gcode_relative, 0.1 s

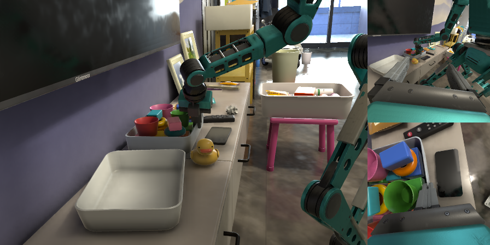R 206 -570 422, -34 -38 -86, -67 74 -6, 3. L 316 84 684, -28 -96 -7, -96 29 -5, 94. Camera 825 223 752, -55 -77 -31, -81 59 -4

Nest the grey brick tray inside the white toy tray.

T1 G91 G1 X0.1 Y0.4 Z15.2 A0.0 B0.0 C0.0 S0.4
